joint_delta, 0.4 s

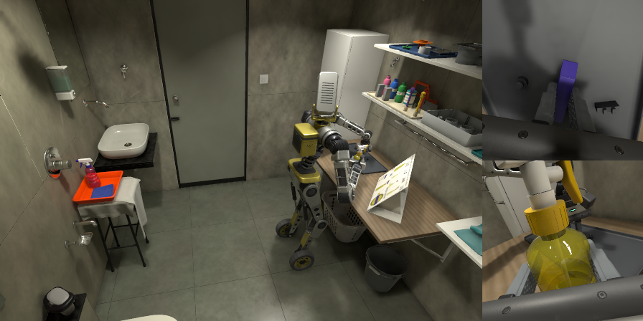R joints -1 35 -40 122 -140 12 -15, 379 -4 941, 60 79 -10, 79 -61 0, 60. L joints 77 25 -98 68 -96 72 -66, 529 148 838, 0 0 -100, -93 36 0, 18. Torso joints 448. Base. Camera -812 -1464 2003, 17 82 -54, 98 -21 0

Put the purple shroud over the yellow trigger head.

R500500500500500501500491 L510506503514503511506482
